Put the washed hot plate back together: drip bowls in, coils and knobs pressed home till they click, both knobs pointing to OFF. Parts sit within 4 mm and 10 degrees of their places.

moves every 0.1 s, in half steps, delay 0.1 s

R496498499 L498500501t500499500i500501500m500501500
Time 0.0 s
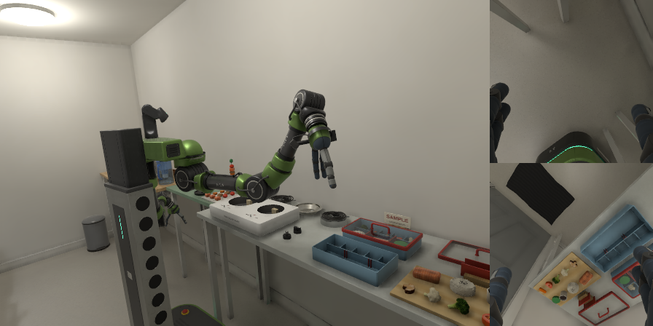C511 R553559443510599493506507600126t500425646i512574647m488574647e509576494 L349705752499599513600500504126t500575645i512426647m488426647e347661660

L492500492t500495500i500505500m500505500
L479500479i500505500m500505500
L465500466t500495500i500505500m500505500
L459500458t500498500i500500499m500500499
L462500463t500486503i500511502m500511502
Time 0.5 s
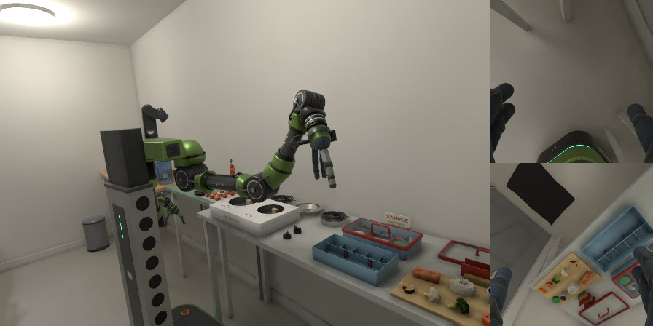C511 R553559443510599493506507600126t500425646i512574647m488574647e509576494 L347705750499599513600500504121t500570646i512431647m488431647e347661659

L476500475t500498500i500501500m500501500
R498498501 Lt500486502i500512502m500512502
L495500495t500505498i500497499m500497499
Li500497499m500497499
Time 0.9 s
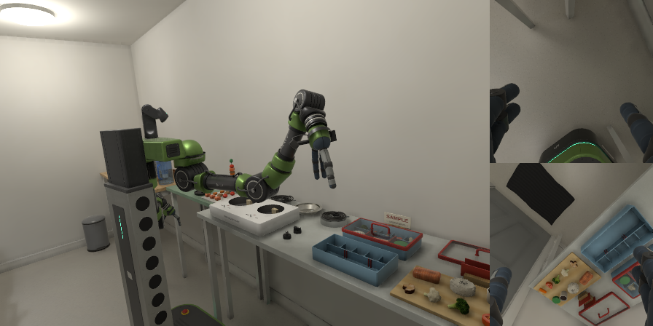C511 R553560443510599493506507600126t500425646i512574647m488574647e509576494 L342705745499599513600500504108t500562647i512437648m488437648e346663655

hold
hold
hold
hold
L496500501
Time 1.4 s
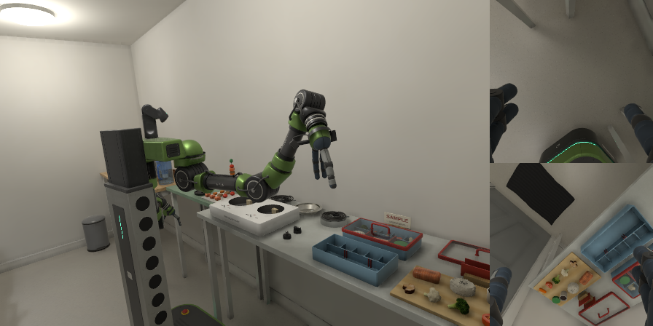C511 R553560443510599493506507600126t500425646i512574647m488574647e509575494 L342705745499599513600500504115t500567645i512434647m488434647e346663655

hold
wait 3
R496492501 L498496499
R496484501e500488500 L498488499e500488500
R496474501e500476500 L498478501e500476500
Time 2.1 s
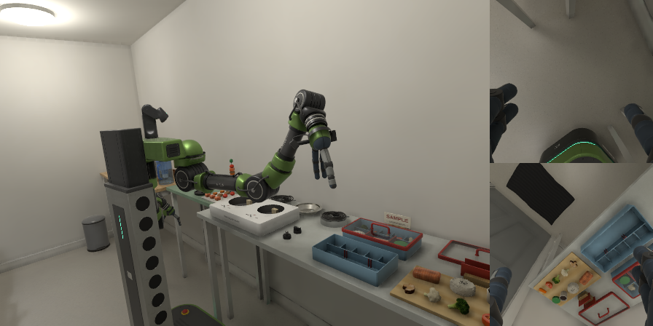C511 R553559443510599493506507600126t500425646i512574647m488574647e509575494 L342705745499599513600500504115t500567645i512434647m488434647e346662655

R496462499e500466500 L498466501e500462500
R496454499e500456500 L498456501e500452500
R496442499e500446500 L498444501e500446500
R496434499e500436500 L498436499e501442502
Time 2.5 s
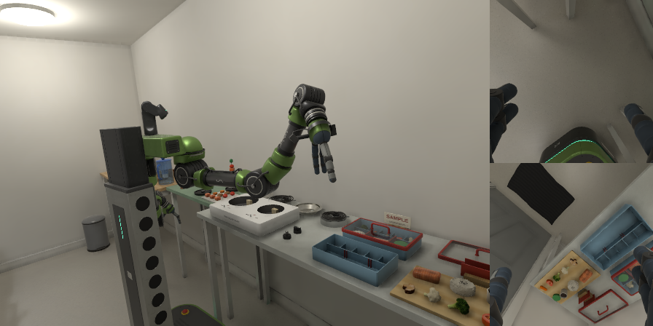C511 R553553443510599493506507600126t500425646i512574647m488574647e509568494 L342699745499599513600500504115t500567645i512434647m488434647e346656655

R496430499e500432500 L498432499e499442502
R496430499e500434500 L498434501e499442502
R496436499e500438500 L498438501e499442502
R496438499e500440500 L498440501e500442500
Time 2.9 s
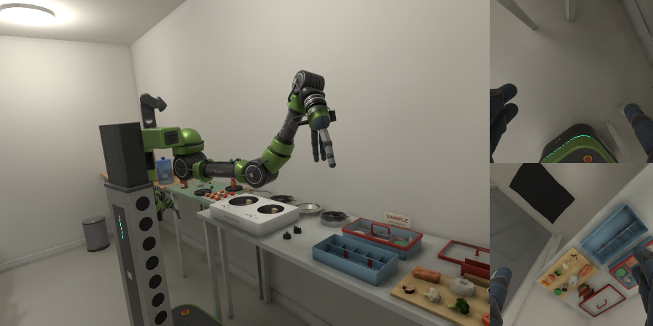C511 R553543443510599493506507600126t500425646i512574647m488574647e509558494 L342689745499599513600500504115t500567645i512434647m488434647e346647655

R496440501e500442500 L498442501e500442500
R496442501e500444500 L498444499e500442500
R496440501e500444500 L498444499e500442500
R496438499e500442500 L496442499e500442500
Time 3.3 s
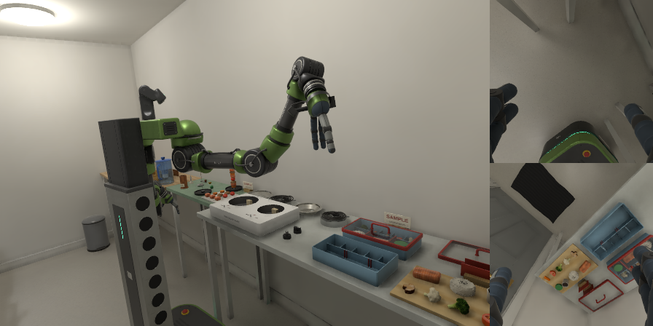C511 R553535443510599493506507600126t500425646i512574647m488574647e509551494 L342680745499599513600500504115t500567645i512434647m488434647e346640655

R496440499e500442500 L496442501e500442500
R496442499e500444500 L496444501e500442500
R496442499e500444500 L498442501e500442500
R496442499e500444500 L498444501e500442500
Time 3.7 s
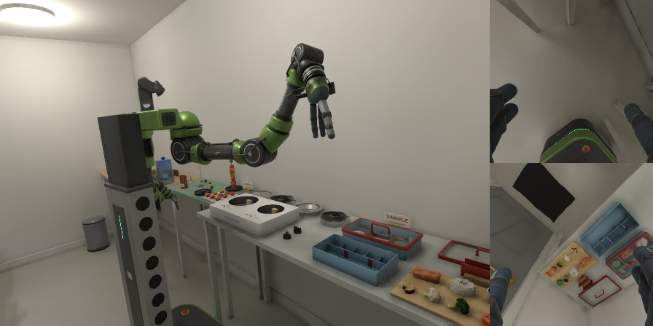C511 R553526443510599493506507600126t500425646i512574647m488574647e509542494 L342671745499599513600500504115t500567645i512434647m488434647e346631655

R496438499e500442500 L498442501e500442500
R496440499e500444500 L498444501e500442500
R496440501e500442500 L498442499e500442500
R496440501e500442500 L498442499e500442500
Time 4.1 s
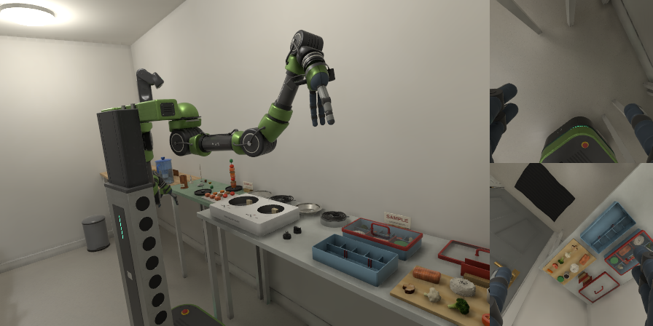C511 R553517443510599493506507600126t500425646i512574647m488574647e509533494 L342662745499599513600500504115t500567645i512434647m488434647e346621655

R496438501e500442500 L498440499e500442500
R496440499e500442500 L498442501e500442500
R496440499e500444500 L498444501e500442500
R496440499e500442500 L498442501e500442500
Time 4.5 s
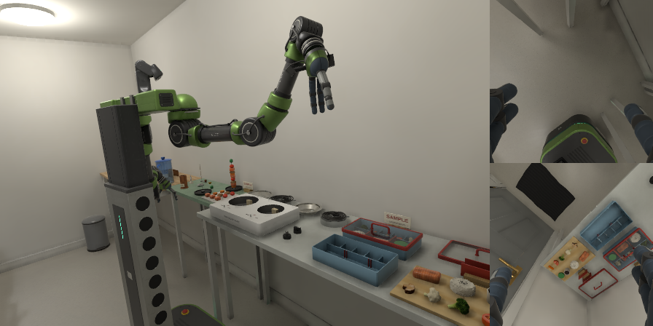C511 R554507443510599493506507600126t500425646i512574647m488574647e509523494 L342653745499599513600500504115t500567645i512434647m488434647e346612655

R496440499e500442500 L496442499e500442500
R496442499e500444500 L496444499e500442500
R496440499e500444500 L496442499e500442500
R496442499e500444500 L498444501e500442500
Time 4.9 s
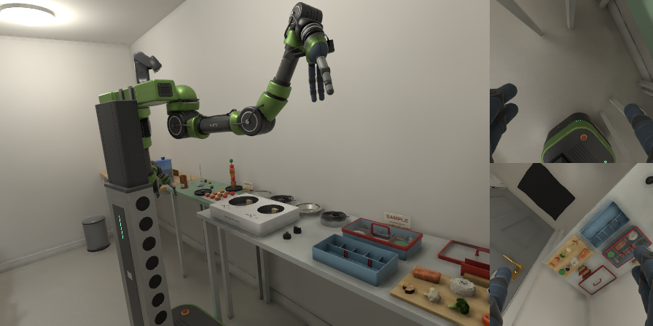C511 R554497443510599493506507600126t500425646i512574647m488574647e509512494 L342643745499599513600500504115t500567645i512434647m488434647e346601655

R494442500e500446500 L498446501e500442500
R494448500e500452500 L498452501e500442500
R494458500e500460500 L498460501e499448498
R496468499 L498470499e499462498
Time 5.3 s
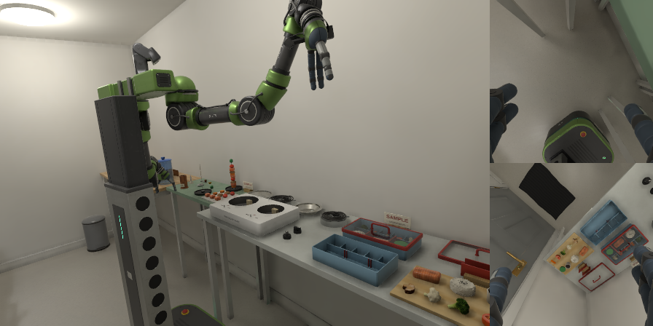C511 R553489443510599492506507600126t500425646i512574647m488574647e509504494 L342634745499599513600500504115t500567645i512434647m488434647e346592655

hold
hold
R496494501
hold
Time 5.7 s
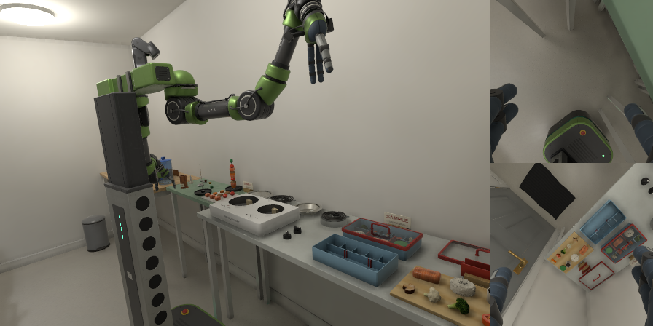C511 R554486443510599493506507600126t500425646i512574647m488574647e509502494 L342632745499599513600500504115t500567645i512434647m488434647e346589655

hold
hold
B500499500
B498493498
B496483494
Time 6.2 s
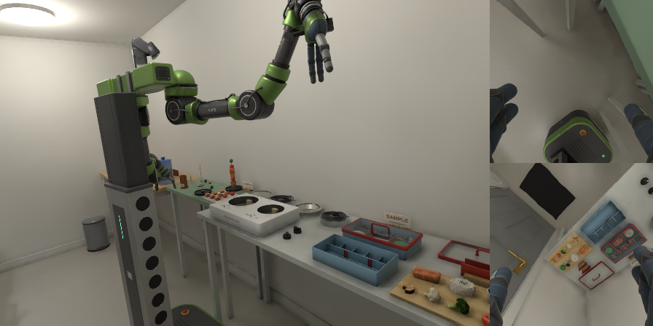C511 R553486443510599492506507600126t500425646i512574647m488574647e509502493 L342632745499599513600500504115t500567645i512434647m488434647e347589654

B493471490
B491461488
B488453485
B487447483
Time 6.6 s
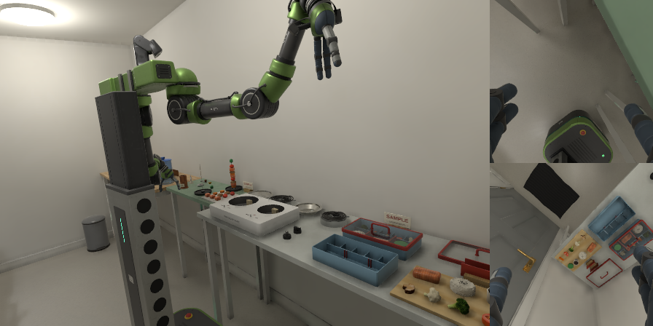C511 R557485424510599492509507599126t500425646i512574647m488574647e515502476 L356632733500599513600500501115t500567645i512434647m488434647e358589642

B486443481
B486442481
B486443482
B486446483
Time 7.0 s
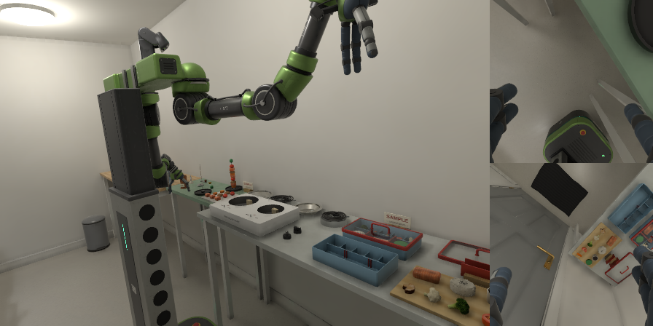C511 R562486392509599492515507599126t500425646i512574647m488574647e522502448 L379631712500599513600500495115t500567645i512434647m488434647e375589622

B488451484
B490458486
B492466489
B494477492
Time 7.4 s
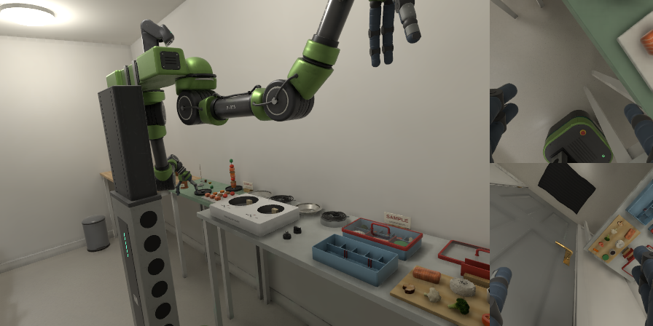C511 R565486368509599492519507598126t500425646i512574647m488574647e527502426 L395631696501599513600501491115t500567645i512434647m488434647e387589607

B497488496
hold
hold
hold
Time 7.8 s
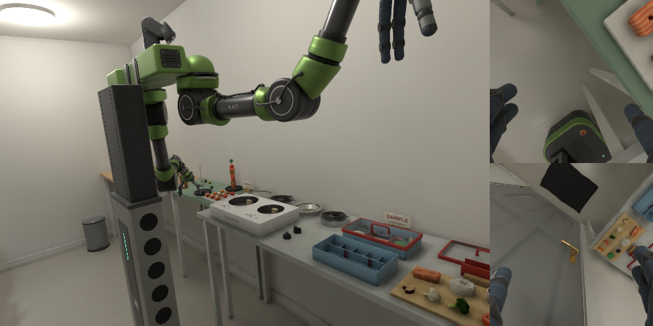C511 R564485365509599491519507598126t500425646i512574647m488574647e528502422 L397632694501599513600500490115t500567645i512434647m488434647e389589604

L499498498
hold
hold
hold
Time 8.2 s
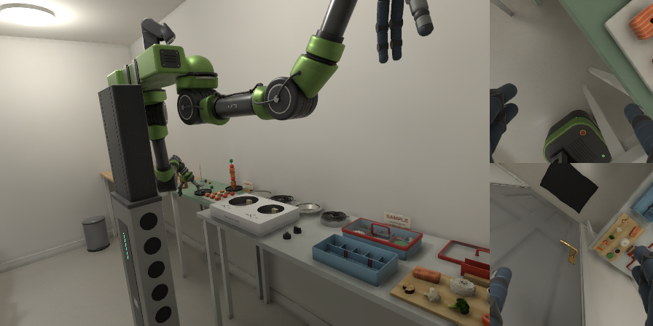C511 R565486365509599491519507598126t500425646i512574647m488574647e528502422 L397632694501599513600500490115t500567645i512434647m488434647e389589604

hold
hold
hold
hold
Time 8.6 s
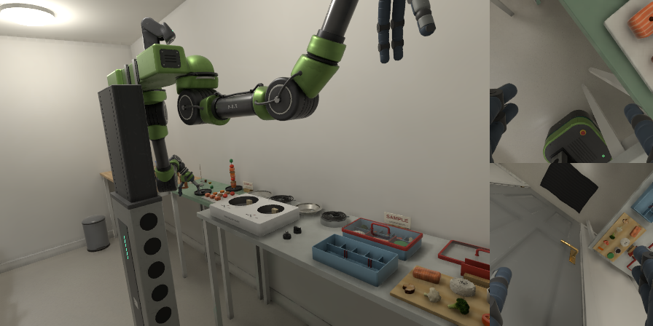C511 R565486365509599491519507598126t500425646i512574647m488574647e528502422 L397632694501599513600500490115t500567645i512434647m488434647e389589604

hold
hold
R515522508500502494500t500505500i500495500m500495500 L512484497t500495500i500505500m500505500
R535546521501502489500t500512500i500488500m500488500 L526470497501498496500t500488500i500512500m500512500
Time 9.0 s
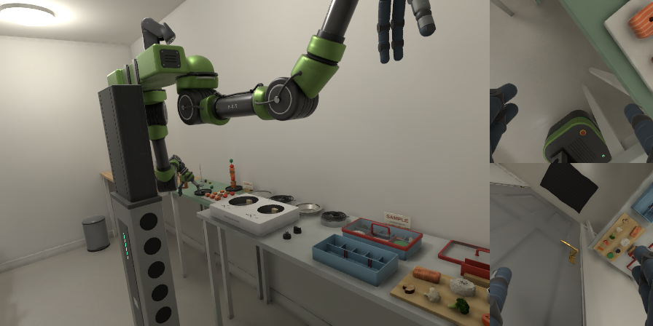C511 R565486365509599491519507598126t500425646i512574647m488574647e528502422 L397631694501599513600500490115t500567645i512434647m488434647e389589604

R558576538501504483500 L554468493507492490500t500488500
R572592548502504479500t500511499i500490499m500490499 L576476491514488482500t500488500i500511500m500511500
R581606560505506474500t500511500i500489500m500489500 L596488485518484474500t500488500i500512500m500512500
R587616571506506471500t500511500i500489500m500489500 L605494483521484471500t500488500i500512500m500512500
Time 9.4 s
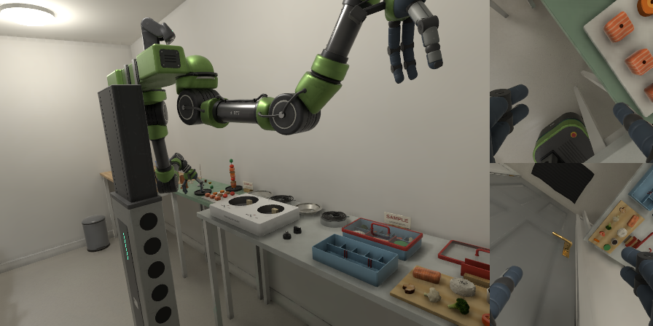C511 R574498371518598492522504597103t500439646i512560647m488560647e530511426 L406627693506598517600495494088t500553646i512448647m488448647e390590601

R586620584510508468500t500512500i500488500m500488500 L607498482521486471500t500488500i500512500m500512500
R582622593512508468500t500511500i500489500m500489500 L607500482517488472500t500488500i500512500m500512500
R577618603515508467500t500511500i500488500m500488500 L608500484513488473500t500488500i500512500m500512500
R571616611518510468500t500512500i500488500m500488500 L610500485508488471500t500488500i500512500m500512500
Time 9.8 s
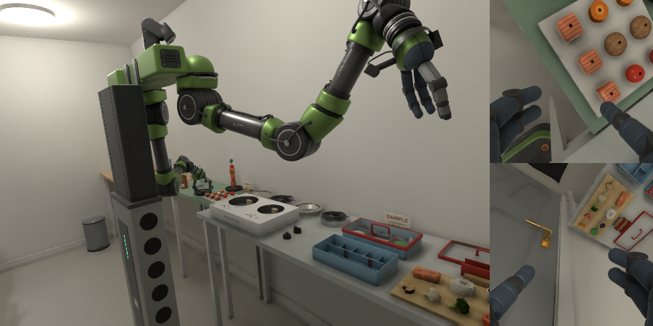C511 R589517383534594495526496596076t500453646i512546647m488546647e532529434 L424627690518594528598481501059t500538646i512462647m488462647e393592591

R565612619522510467500t500512500i500488500m500488500 L610500485504488472500t500488500i500512500m500512500
R559612627524510466500t500512500i500488500m500488500 L610502484498488471500t500494499i500504499m500504499
R552608633528512467500t500512500i500488500m500488500 L610502485496490472500t500479493i500517496m500517496
R546604641531514468500t500502500i500499500m500499500 L610502485495490474500t500498500i500502500m500502500
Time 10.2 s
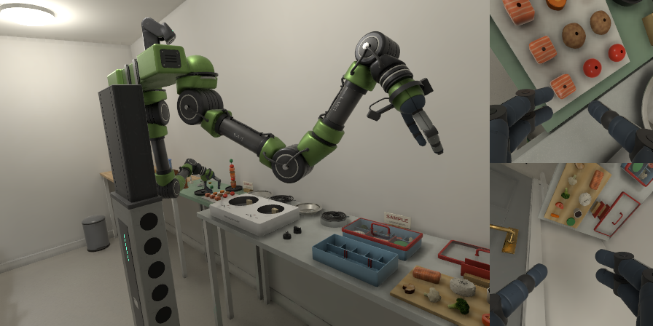C511 R602537405553585504530478593045t500469646i512530647m488530647e529551448 L444627688531590532593465508031t500523644i512475646m488475646e394593585

R537596645535516469500t500514496i500489497m500489497 L610500485491490476500t500483494i500514496m500514496
R530592650537516471500t500504500i500496500m500496500 L610500485488490479500t500507503i500497502m500497502
R521588654544518473500t500504500i500495500m500495500 L610498485484490482500
R514584658547520474500t500508498i500494499m500494499 L611498487484492486500
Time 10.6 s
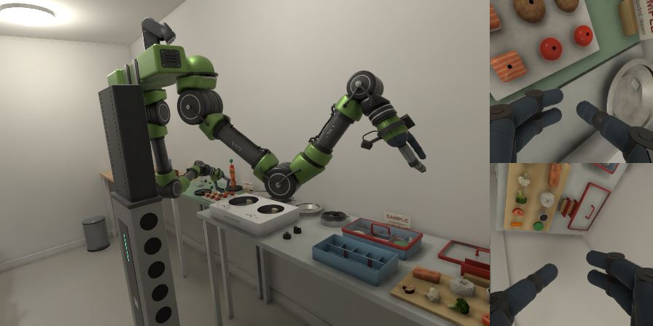C511 R608551425565575512532459585031t500477645i512524646m488524646e524562458 L460627686539587529589456514018t500517643i512481645m488481645e395593585

R506580662552522477500t500526489i500480493m500480493 L611498487480492489500
R499576665557524482500t500507498i500495499m500495499 L611500487478490489500
R491574667563528486500t500491503i500505502m500505502 L601504488478490489500
R485572668566530492500 L586510488482490488500
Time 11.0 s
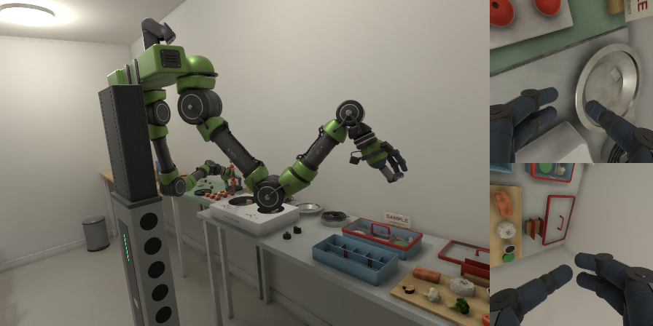C511 R610563452576561523535433566006t500491640i512513643m488513643e515574470 L478627684543588522585453524029t500524645i512477647m488477647e399592590

R480570666570534497500 L564516492489492491500
R475568663572536505500 L544522494494494493500
R469568663574540512500 L524516497
R467570663576544520500 L512510497
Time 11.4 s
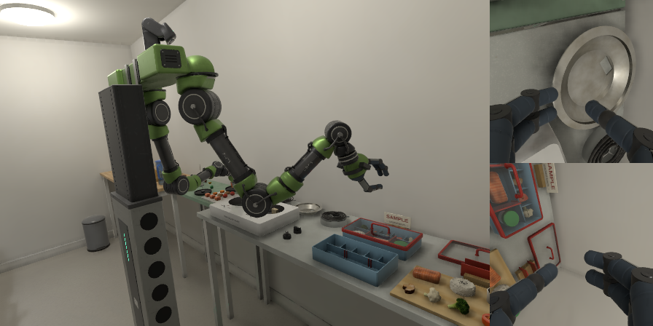C511 R607576481582550529544413524029t500476645i512522646m488522646e501585482 L489630682546587518581451531029t500524645i512477647m488477647e404591593

R463574662579548530500 L501502498499500498500
R460578661579550538500
R458580659578552547500 L498500499
R457582658575554554500
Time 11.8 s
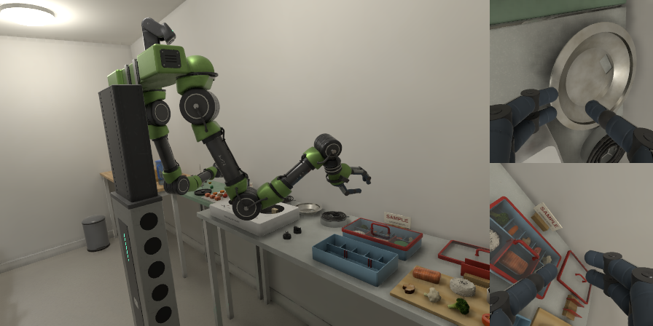C511 R602586504582551528557420480029t500476645i512522646m488522646e494588487 L490630682547587518581450531029t500524645i512477647m488477647e404591593

R457582656573556560500
R456584652568556564500
R451580651565558569500
R449580652560558572500
